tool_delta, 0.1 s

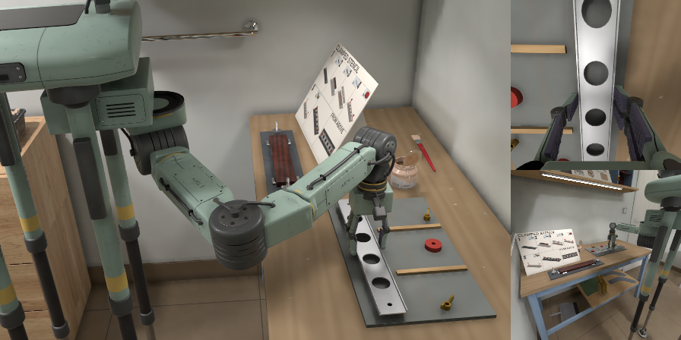R 223 765 1009, 0 100 0, -100 0 -7, 56. Base. Camera 809, -2 49 87, 100 4 0

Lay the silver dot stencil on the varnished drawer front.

R500500466500500500489
